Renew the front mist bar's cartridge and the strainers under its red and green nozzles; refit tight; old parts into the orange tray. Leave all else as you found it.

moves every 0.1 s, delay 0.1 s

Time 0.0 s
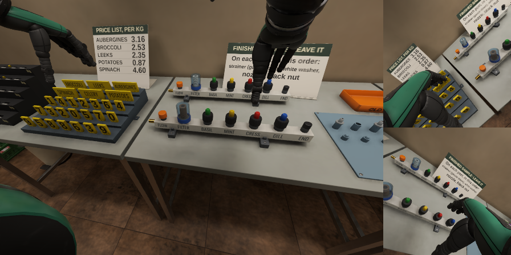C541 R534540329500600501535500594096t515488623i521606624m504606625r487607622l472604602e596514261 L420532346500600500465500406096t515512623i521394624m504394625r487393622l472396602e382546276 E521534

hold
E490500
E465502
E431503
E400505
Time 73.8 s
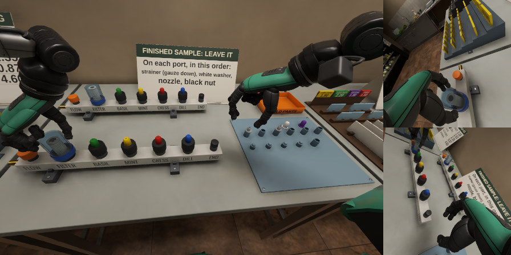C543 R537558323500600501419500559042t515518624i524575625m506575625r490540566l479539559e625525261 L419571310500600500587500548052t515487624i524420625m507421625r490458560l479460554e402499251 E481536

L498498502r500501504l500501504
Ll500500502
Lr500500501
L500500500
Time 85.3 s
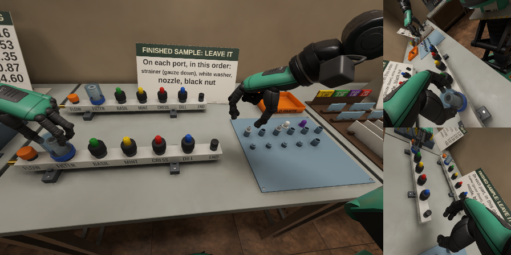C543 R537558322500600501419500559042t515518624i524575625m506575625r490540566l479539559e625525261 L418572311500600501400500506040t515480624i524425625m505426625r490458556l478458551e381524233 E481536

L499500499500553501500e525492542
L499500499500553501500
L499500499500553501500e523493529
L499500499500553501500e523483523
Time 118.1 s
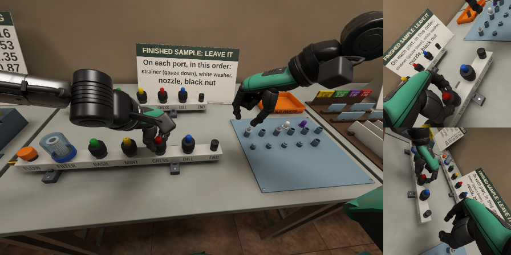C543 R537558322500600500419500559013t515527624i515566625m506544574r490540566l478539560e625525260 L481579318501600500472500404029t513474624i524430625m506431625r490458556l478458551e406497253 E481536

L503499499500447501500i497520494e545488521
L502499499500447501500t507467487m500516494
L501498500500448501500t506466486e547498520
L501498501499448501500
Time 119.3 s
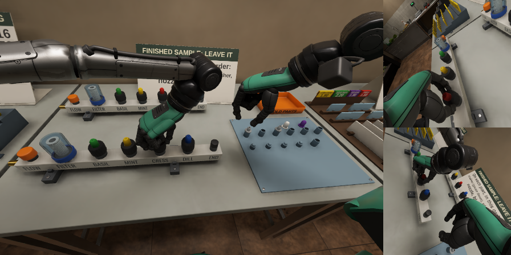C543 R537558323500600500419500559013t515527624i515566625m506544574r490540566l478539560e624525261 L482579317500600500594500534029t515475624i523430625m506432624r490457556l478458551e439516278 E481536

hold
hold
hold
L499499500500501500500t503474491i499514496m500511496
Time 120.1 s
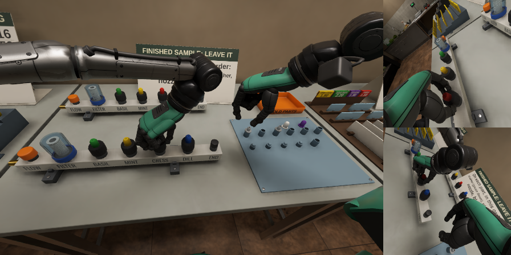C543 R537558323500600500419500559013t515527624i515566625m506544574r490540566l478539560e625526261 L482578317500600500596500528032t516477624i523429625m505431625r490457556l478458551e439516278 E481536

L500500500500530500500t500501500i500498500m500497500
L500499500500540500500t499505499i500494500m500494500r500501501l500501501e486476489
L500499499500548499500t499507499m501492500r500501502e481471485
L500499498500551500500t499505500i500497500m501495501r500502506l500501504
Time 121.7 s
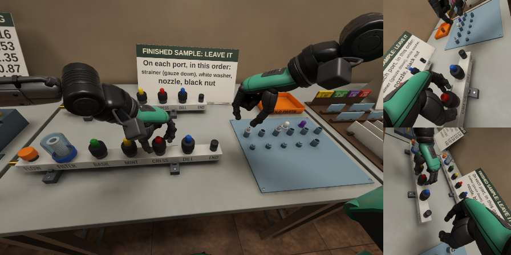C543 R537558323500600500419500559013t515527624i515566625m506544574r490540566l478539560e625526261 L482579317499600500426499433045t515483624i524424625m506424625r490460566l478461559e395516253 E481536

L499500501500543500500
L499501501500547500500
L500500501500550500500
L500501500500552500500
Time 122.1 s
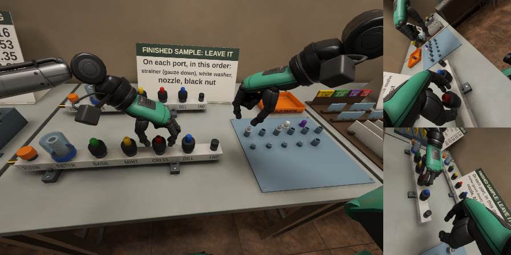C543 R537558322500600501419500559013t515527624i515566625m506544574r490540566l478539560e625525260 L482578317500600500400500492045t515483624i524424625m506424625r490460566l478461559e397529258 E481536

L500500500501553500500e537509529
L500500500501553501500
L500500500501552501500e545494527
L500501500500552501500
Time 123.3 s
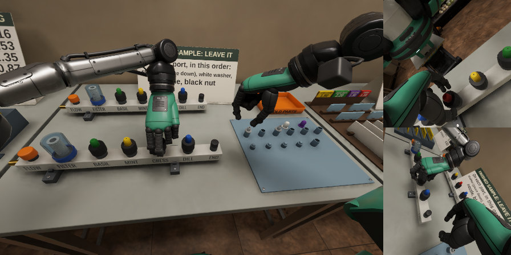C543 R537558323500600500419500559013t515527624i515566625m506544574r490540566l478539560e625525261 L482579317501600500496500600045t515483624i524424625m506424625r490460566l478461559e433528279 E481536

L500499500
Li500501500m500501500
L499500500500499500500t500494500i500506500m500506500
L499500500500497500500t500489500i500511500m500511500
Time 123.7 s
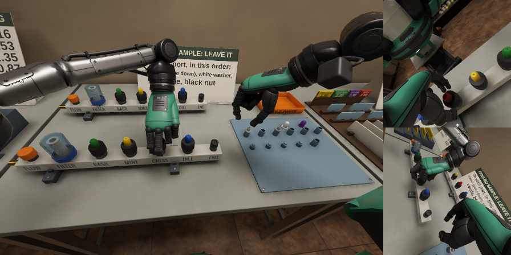C543 R537558323500600500419500559013t515527624i515566625m506544574r490540566l478539560e624526261 L482578317500600500496500600044t515483624i524424625m506424625r490460566l478461559e433528279 E481536

L500500500500493500500t500493499i499503499m500503499
L501500499500489500500t502479495i499508498m500508497r500500498l501500498
L501500499500481500500t504464487i498515495m499515493r500500497
L500499499500473499500t505458482i498519494m499519492l501500497e479500495
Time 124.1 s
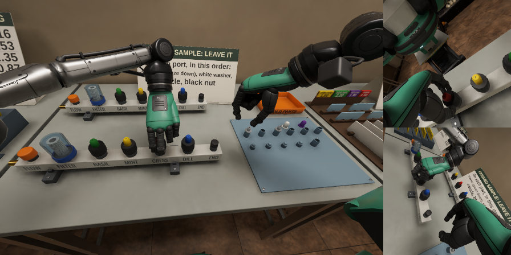C543 R537558323500600500419500559013t515527624i515566625m506544574r490540566l478539560e625525261 L482579317500600500483500599031t515477624i524431625m506431624r490460565l479461558e431529278 E481536

L500499498500463499500r500500497
L500499498500454500500t506458481i497522493m499520492r500500497l500500498e460498484
L501499498500449499500t507458481l500500498
L501499498500447499500r500500497l500500498e455495474
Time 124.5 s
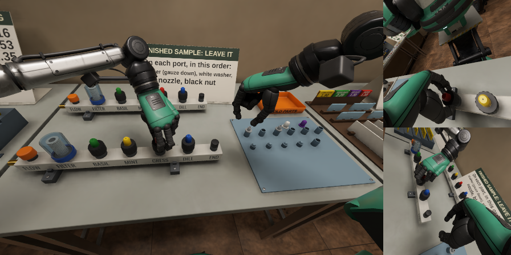C543 R537558322500600500419500559013t515527624i515566625m506544574r490540566l478539560e625525260 L482578317499600500431499573028t513475624i524432624m505431624r490460561l479460555e419528274 E481536

L501499498500447499500
L501499499500448499500t507461483i497518494m501518493r500499497l500499498e464484470
L501498499500448499500t507463485i497517495m501516494l500499498
L501498498500448499500t507466487i497516496m501515495
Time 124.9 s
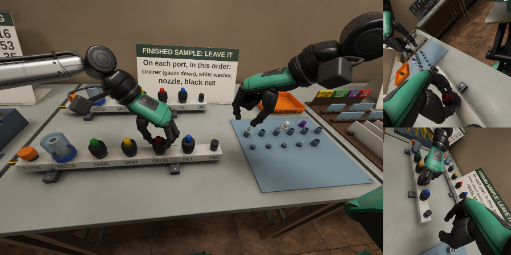C543 R537558323500600500419500559013t515527624i515566625m506544574r490540566l478539560e625525261 L482578318499600500400499504028t513475624i524432625m506432624r490460558l479460553e402525263 E481536

L501498498500452498500t507468488i498515496m500514495r499499499l500499498e491463477
L502498498500459498500t507470490i498514496
L502498498500463499500t507472491i498513496m499513495r500499499l500499499e515449487
L502498497500465500500t507474491m499512495r500499499
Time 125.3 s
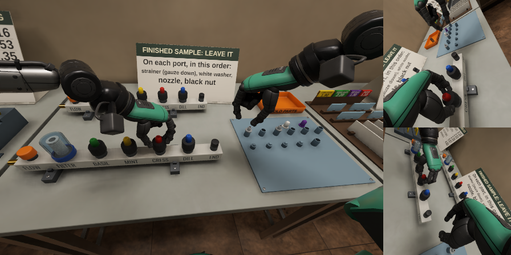C543 R537558322500600500419500559013t515527624i515566625m506544574r490540566l478539560e625525261 L482578318500600500420500441029t513476624i524432625m506431625r490459557l478459551e398510253 E481536

L502498497499466500500t507474492i498512497m500512496
L502498497499466500500t507472491i498514496m500513495r500499499e518479500
L502499497499461501500t508464486i497518494m500518493e509501510
L502499497499454501500i497519494
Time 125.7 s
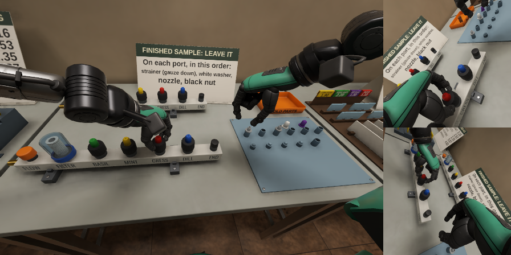C543 R537558322500600500419500559013t515527624i515566625m506544574r490540566l478539560e625525260 L481578317500600499468500405029t513475624i524431625m505430625r490457556l478458551e407495252 E481536

L502499498500449501500t508465486
L502499499500447502500t507466487
L501499499500447501500e539501524
L501499499499448501500t505468487i498519494m500516493
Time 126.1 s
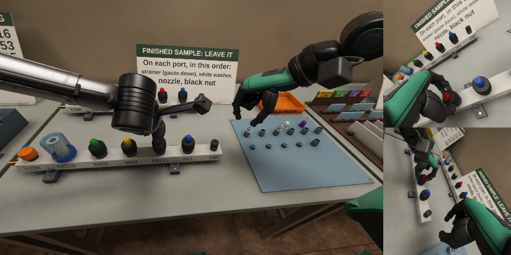C543 R537558323500600500419500559013t515527624i515566625m506544574r490540566l478539560e625526261 L481578318501600500533500406029t515474624i524430625m505431625r490457556l478458551e417493259 E481536

L501499500499448501500t505469488i498518494m500515494
L501499500499447501500t504470489i498517495
L501498500500447501500m500514495e531519520
L501499501500447501500e519537524
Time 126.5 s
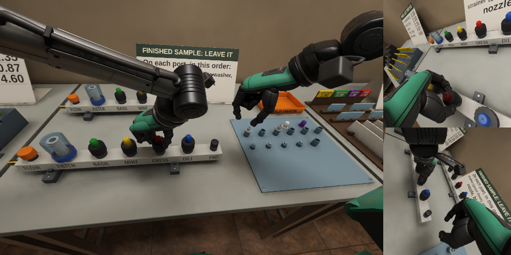C543 R537558323500600501419500559013t515527624i515566625m506544574r490540566l478539560e624525261 L482578317501600500590500456029t516475624i524431625m505431625r490457556l478458551e433496268 E481536

L501499501499447500500t503470489e507552525
L499499500499448500500e506548519
L499499500500463501500t504471490i497516495m500514495
L500499500500483501500
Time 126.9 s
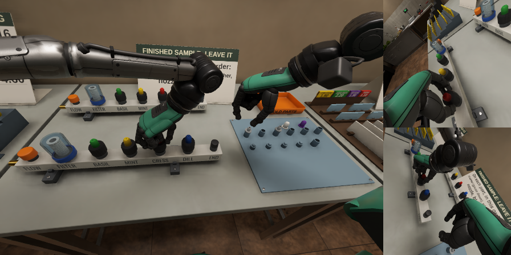C543 R537558323500600501419500559013t515527624i515566625m506544574r490540566l478539560e625525261 L482578317500600500596500529029t515475624i524431625m505432625r490457556l478458551e438514277 E481536

L499499499500495500500
hold
hold
Li498515496m501512496
Lt503473491i498513496m501511496
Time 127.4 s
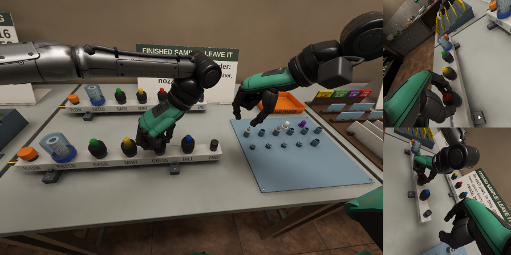C543 R537558323500600500419500559013t515527624i515566625m506544574r490540566l478539560e624525261 L482578317500600500593500537029t515476624i524431625m505432625r490457556l478458551e439516278 E481536

L500499500500501500500t501488497i499506498m500505498
L500499500500503500500t500501500i499500500m499500500
L499499500500507500500t500501500i500499500m499499500
L500499500500511500500t500501500i500499500m500499500
L500500500500519500500t500501500i500498500m500498500
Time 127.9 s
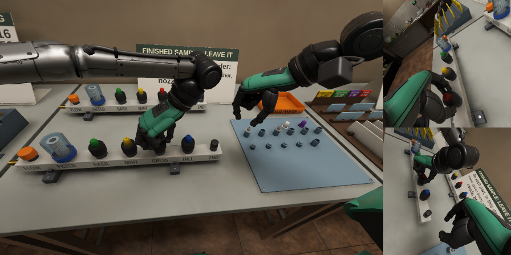C543 R537558323500600500419500559013t515527624i515566625m506544574r490540566l478539560e625525261 L482578317500600500595500532033t515478624i523430625m505431625r490457556l478458551e439516278 E481536

L500500499500527500500t499503500i500496500m500496500
L500499499500537500500t499507500i500493500m501493500r500500503l500502504e488477490
L500499499500546499500t499505500i500496500m501495500r500501504l500501503e483469485
L500500499500551500500t500502500r500502507l501502506
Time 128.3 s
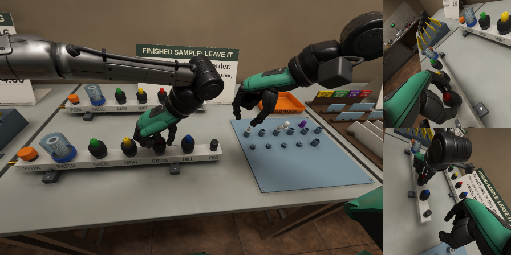C543 R537558323500600500419500559013t515527624i515566625m506544574r490540566l478539560e625525261 L482578317500600500600500493041t515481624i524425625m505426625r490457556l478459551e435511275 E481536

L500500499500552500500t500499500r500501504l501500503
L500499499500552500500r499499504l500500503
L500499499500552499500r500500502l500500502
L500500499500552499500r500500502
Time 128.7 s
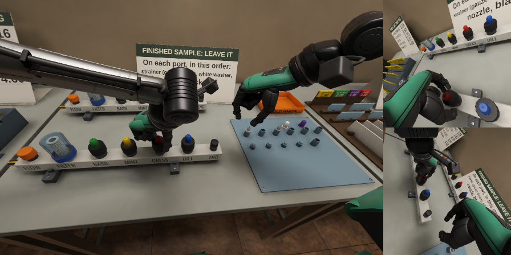C543 R537558323500600500419499559013t515527624i515566625m506544574r490540566l478539560e624525261 L482578317500600500567500425045t515483624i524424625m506424625r490459563l478460557e422505269 E481536

L500500499500552499500e458508476
L500500499500551499500r500501501l501500501
L500499499501551499500r500501501e466512476
L500500500501549499500r500501501
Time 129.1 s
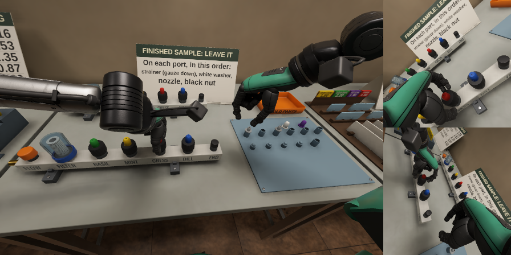C543 R537558323500600501419499559013t515527624i515566625m506544574r490540566l478539560e625525261 L482578317499600499495499400044t515483624i524424625m506424625r490459565l478460558e404508259 E481536

L499499501501544499500
L499499502500541499500r500500501
L499500502500540499500l500501501
L500500502500540499500e494538506
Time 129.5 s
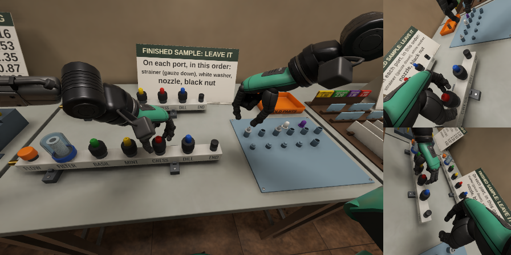C543 R537558323500600501419500559013t515527624i515566625m506544574r490540566l478539560e625525261 L482578317499600500433500426044t515483624i524424625m506423625r490460566l479460559e395514253 E481536

L499501501500542500500
L499501501500546500500
L500500501500550500500
L501501500500552500500
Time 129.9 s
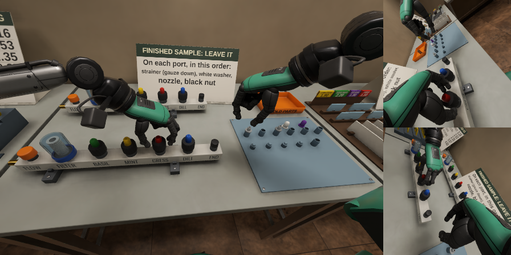C543 R537558322500600501419500559013t515527624i515566625m506544574r490540566l478539560e625525261 L482577317500600500402500480044t515483624i524424625m506423625r490460566l479461560e396529258 E481536

L501500500501552500500
L500500500501552500500e540503528
L500500500501552501500e544493527
L500500501501552501500
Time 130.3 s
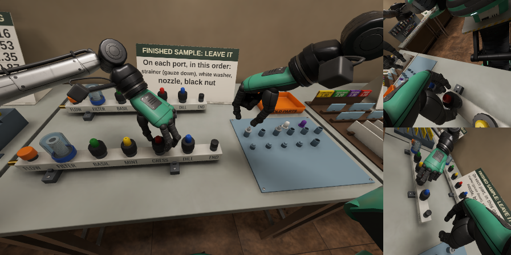C543 R537558323500600501419500559013t515527624i515566625m506544574r490540566l478539560e625525261 L482578317501600500416501554044t515483624i524424625m506423625r490460566l479461560e410535269 E481536

L500500501501553502500e547493520
L500500500501553502500e545483515
L499500500501541502500e533479509
L498499500501521502500
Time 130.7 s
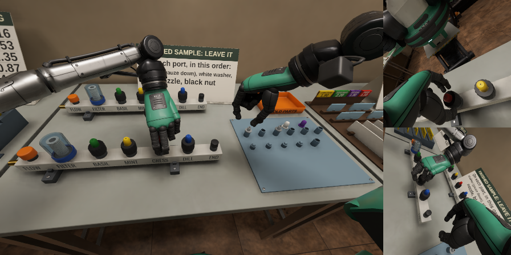C543 R537558323500600500419500559013t515527624i515566625m506544574r490540566l478539560e625525261 L482578317502600500478501598044t515483624i524424625m506423625r490460566l479461560e428531278 E481536

hold
L499499501500501501500
hold
hold
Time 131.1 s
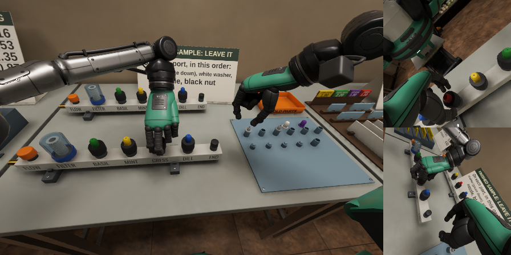C543 R537558322500600501419500559013t515527624i515566625m506544574r490540566l478539560e625525261 L482577317501600500496500600044t515483624i524424625m506423625r490460566l479461560e433528279 E481536

hold
L500500500500498500500t500494500i500505500m500506500
L499500500500496500500t500489500i500511500m500511500
L499500500500492500500t500494499i500502500m500502499r500500499l500500499
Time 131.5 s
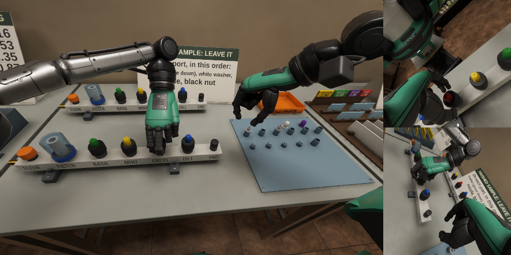C543 R537558322500600501419500559013t515527624i515566625m506544574r490540566l478539560e624525261 L482577317500600500495500600042t515482624i524425625m506425625r490460566l479461560e433528279 E481536

L500500499500487500500t502481495i499508498m500507497r500500497l500499498
L500500499500479500500t504465487i498515495m500513494l501500497e484498495
L500499499500470500500t506457480i498520493m499519492r500500497l501499497
L500499498500460500500t507458481m499517493r500500497
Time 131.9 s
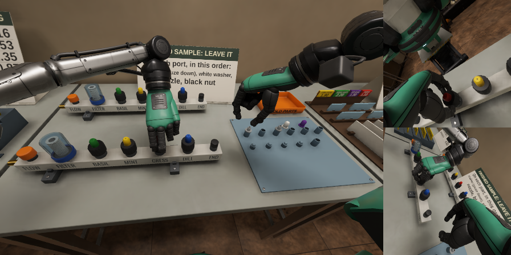C543 R537558322500600500419500559013t515527624i515566625m506544574r490540566l478539560e624525260 L482578317500600500476500597030t513476624i523431625m506431624r490460564l479461558e429528278 E481536

L500499498500452499500t507458480i497522493m499519492r500500497l501500498e457500482
L500498498500448499500m500519493r500500497l500500498
L500498497500447499500t508458480r500500497l500500498e455494473
L501499497500447499500t508459481i498521493l500500498
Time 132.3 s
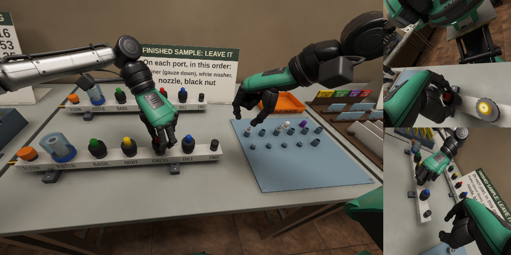C543 R537558322500600500419500559013t515527624i515566625m506544574r490540566l478539560e625525260 L482578318499600500421499561028t512475624i523431625m505432624r490460561l479461555e413528271 E481536

L501499497500447499500t508461483i498520494m500518493r500499497l500499498e465484470
L501498497500448499500t508464486i498518495m500516494l500499498
L501498497500449499500t507467487i498516495m499515494e483466474
L502498497500454499500t507469489i498515496m499514495r499499499l500499499
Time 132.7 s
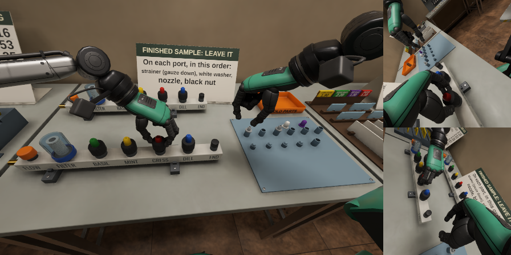C543 R537558322500600500419500559013t515527624i515566625m506544574r490540566l478539560e625525260 L482577318499600500401499488029t512475624i524431625m506431624r490459557l479460552e398521258 E481536

L502498497500460499500t507471490i498514496m499513495l500499499e507454485
L502498497500463499500t507472491m500512496r499499499e519447488
L502498497499464499500i498513497r500498499
L502498497499465500500t507470490i498514496m500513495e524465496
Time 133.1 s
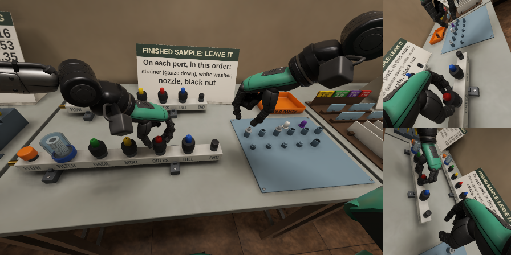C543 R537558323500600500419500559013t515527624i515566625m506544574r490540566l478539560e625525261 L481578318500600500427500432029t513475624i523431625m505431624r490458556l478458551e400503252 E481536

L503499496499463501500t507468488i498516495m500514494e513489504
L503499497499456501500e513501513
L502499498500450500500t508466487i499518495m500517494
L502499498500448501500t508464485i498520494m500518493e538488519
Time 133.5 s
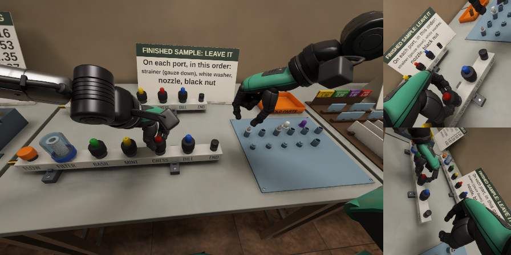C543 R537558322500600500419500559013t515527624i515566625m506544574r490540566l478539560e625525260 L481577317500600499476499403029t513474624i523430625m505431624r490457556l478458551e408495253 E481536

L502499499500448501500t507463484i498521494e542493522
L502499499500448501500i497520494e539504525
L501499500499447501500t507464485i498520494
L501498501499447501500t507465486
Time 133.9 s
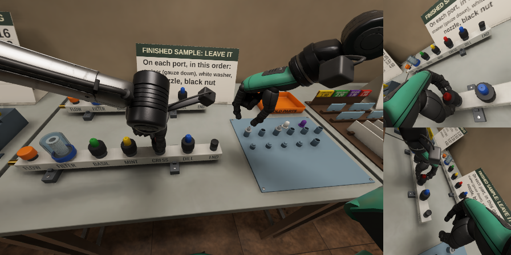C543 R537558322500600501419500559013t515527624i515566625m506544574r490540566l478539560e624525261 L481577317501600501550500414029t514474624i524430625m506431624r490457556l478458551e422493262 E481536

L501498501500447501500t506466486i498519494m500516494
L501499501500447501500t505467487i498517495m500514495e526527522
L501499501500447500500t505469488i498516495m500513495e512545525
L500500501499448500500t504470489e506551523
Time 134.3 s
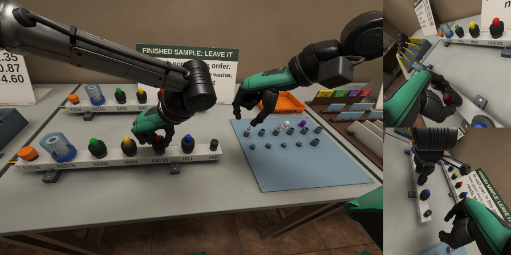C543 R537558323500600501419500559013t515527624i515566625m506544574r490540566l478539560e624526261 L482577317500600501597500474029t515475624i524430625m506432624r490457556l478458551e436500271 E481536

L499500501499454500500t504471489
L499498500500472501500
L500495500t504470489
L499497500500498500500t505468488i498517495m499514495e502496499
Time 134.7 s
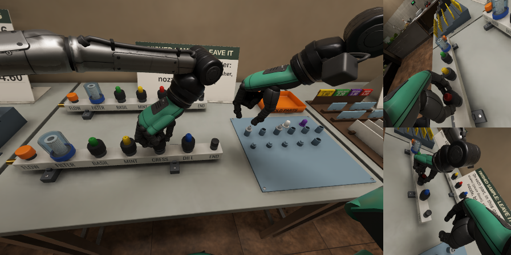C544 R537557322500600500419500559013t515527624i515566625m506544574r490540566l478539560e625525260 L482576317500600500594500535029t515475624i524430625m506432624r490457556l478458551e439514277 E481536

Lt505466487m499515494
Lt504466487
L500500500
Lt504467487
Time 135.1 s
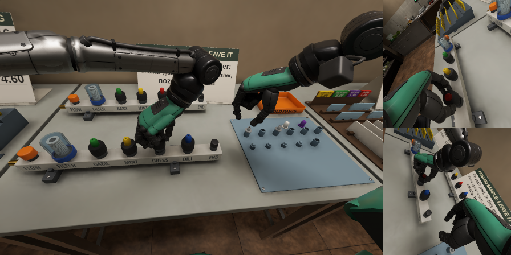C543 R537558323500600501419500559013t515527624i515566625m506544574r490540566l478539560e625525261 L482576317500600500593500537029t515475624i524430625m506432624r490457556l478458551e440514278 E481536

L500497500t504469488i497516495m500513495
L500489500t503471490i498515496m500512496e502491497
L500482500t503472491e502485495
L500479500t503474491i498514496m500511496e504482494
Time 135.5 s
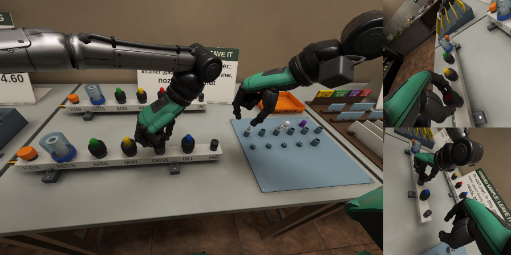C543 R537558322500600500419500559013t515527624i515566625m506544574r490540566l478539560e625525261 L482574317500600500593500537029t515475624i523430625m506432624r490457556l478458551e440512277 E481536

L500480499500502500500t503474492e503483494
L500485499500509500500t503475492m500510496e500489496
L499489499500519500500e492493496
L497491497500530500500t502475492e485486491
